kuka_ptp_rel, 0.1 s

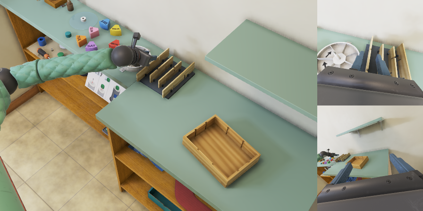R joints 1 26 67 144 -93 84 -6, 417 -551 1080, 96 29 -7, 28 -96 -7, 110. L joints 67 50 -63 103 -145 64 54, 952 290 919, 82 -1 -57, -1 -100 0, 36. Torso joints 540. Base. Camera 96 -451 1979, 48 39 -78, 63 -78 0

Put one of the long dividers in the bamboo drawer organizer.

L: PTP_REL {A1 -0.23, A2 -0.14, A3 0.00, A4 -0.33, A5 -0.20, A6 -0.29, A7 -0.06}
